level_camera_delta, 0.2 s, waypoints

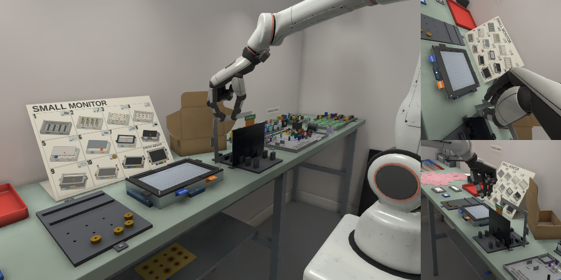R 58 129 843, 6 97 23, -98 2 21, 19, tips 21 47 177, 34 86 178, 9 87 178, -14 57 94, -30 55 84. Base. Camera 339, 0 25 97, 100 2 0

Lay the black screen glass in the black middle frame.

R537490538496521511500t500500500i500500500m500500500r500500499l500500500 B500500500
